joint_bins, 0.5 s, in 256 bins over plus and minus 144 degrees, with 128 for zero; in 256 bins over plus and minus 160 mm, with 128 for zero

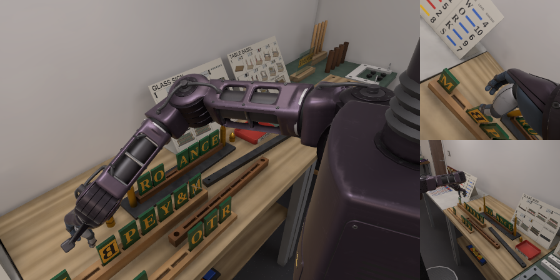R joints 85 13 -116 83 46 -66 102, 573 -3 161, 1 -2 -100, 98 -19 1, 28, tips 13 19 104, 20 60 105, 5 60 105, -8 34 55, -18 33 50. Torso joints 848. Base. Camera 142 265 729, 32 -75 -58, -92 -38 -1

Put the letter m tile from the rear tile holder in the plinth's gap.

120 112 134 102 129 127 123 88 128 128 128 128 128 128 128 128 128 128 128 128 128 128 128 128 128 128 128
